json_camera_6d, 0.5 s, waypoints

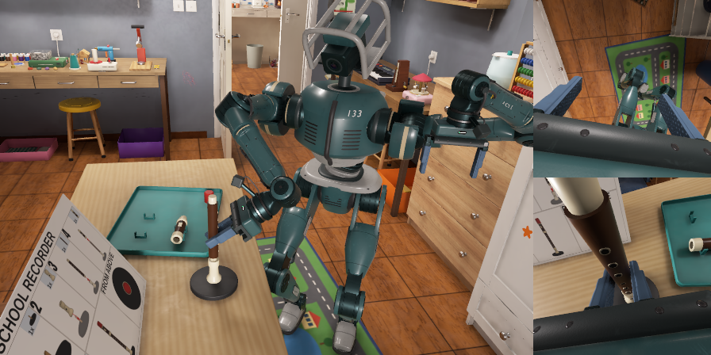R -131 145 985, -84 53 12, -16 -45 88, 22. L 444 -18 1016, -4 89 45, -99 -10 10, 110. Base. Camera 718, 4 -89 -45
{"right": {"position": [-0.131, 0.145, 0.985], "rotation": [-0.520, -0.716, -0.466, -0.163, -0.452, 0.877], "gripper": 0.022}, "left": {"position": [0.444, -0.018, 1.016], "rotation": [-0.130, 0.441, -0.888, -0.991, -0.096, 0.098], "gripper": 0.110}, "base": [0.000, 0.000, 0.000]}

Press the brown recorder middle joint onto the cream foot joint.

{"right": {"position": [-0.131, 0.158, 0.992], "rotation": [-0.522, -0.714, -0.467, -0.164, -0.453, 0.876], "gripper": 0.001}, "left": {"position": [0.444, -0.018, 1.016], "rotation": [-0.130, 0.441, -0.888, -0.991, -0.096, 0.098], "gripper": 0.110}, "base": [0.000, 0.000, 0.000]}
